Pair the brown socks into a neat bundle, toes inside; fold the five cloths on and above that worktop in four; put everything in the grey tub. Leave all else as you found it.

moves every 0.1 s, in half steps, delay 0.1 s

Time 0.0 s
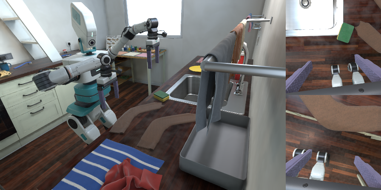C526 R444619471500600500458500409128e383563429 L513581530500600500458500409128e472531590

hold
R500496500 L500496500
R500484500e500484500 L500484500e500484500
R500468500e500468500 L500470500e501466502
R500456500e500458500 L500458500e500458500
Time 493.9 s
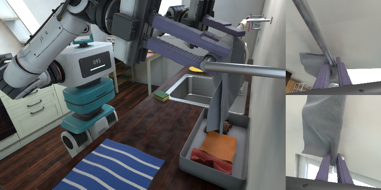C526 R527517306580534451529406482017e412535354 L552517345535520408508402481019e500525473

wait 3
R497494503 L497496503
R493492504e491492498 L493494504
R491490507 L489494507
R488490508 L486492508
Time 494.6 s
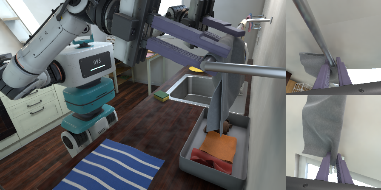C526 R527517306580534451529406482017e411535354 L552517345535520408508402481019e501525474

R488488508 L486492508
R488488510 L486492508
R486488510 L486492510
R488488510 L486494510
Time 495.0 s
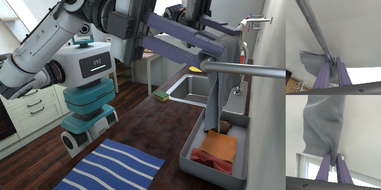C526 R525516307580534451529406482017e409534353 L550516346535520409508402481019e502522477

R488490510 L486492510
R488486510 L488492510
R488486508499500498497 L488492510
R491492507 L490492509500500500497
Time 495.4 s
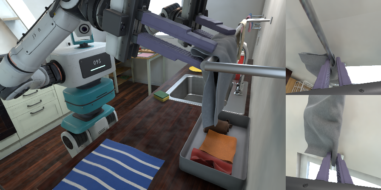C526 R523515309580534451529406482016e408534353 L548516348535521408508402481018e503520479

R493506504501500502497 L492490508
R491504505 L493490506499500498500
R489498507500500500497 L491490507
R489496507 L492488508498500499497
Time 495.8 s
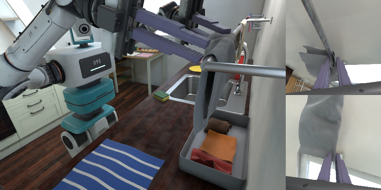C526 R521514310580534451529406482012e406534352 L546515349535522409508402480016e503518482

R493498504500500500497 L496498507e499484511
L498508499500500500497
L499504498
L500504500502500499497
